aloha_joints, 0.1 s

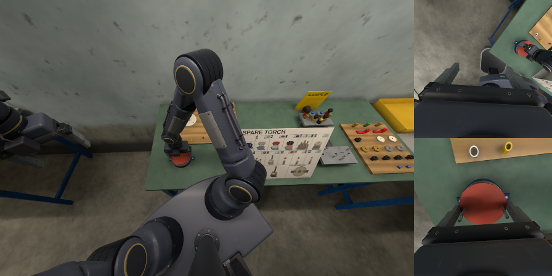R joints -26 49 -8 117 -32 25 80, 377 -73 58, 0 0 -100, -49 -87 0, 107. L joints -14 4 1 92 -19 89 16, 385 226 409, 0 0 -100, 0 -100 0, 110. Torso joints 587. Base. Head -32 59. Camera 31 -35 766, 44 -27 -86, -52 -85 0
[-0.241, 0.069, 0.018, 1.609, -0.339, 1.558, 0.280, 1.00, -0.452, 0.854, -0.144, 2.039, -0.552, 0.432, 1.391, 0.97, 0.587, 0.000, 0.000, 0.000, -0.551, 1.028]

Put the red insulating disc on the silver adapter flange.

[-0.241, 0.068, 0.018, 1.610, -0.339, 1.558, 0.280, 1.00, -0.452, 0.880, -0.153, 2.036, -0.558, 0.407, 1.394, 0.89, 0.587, 0.000, 0.000, 0.000, -0.550, 1.028]
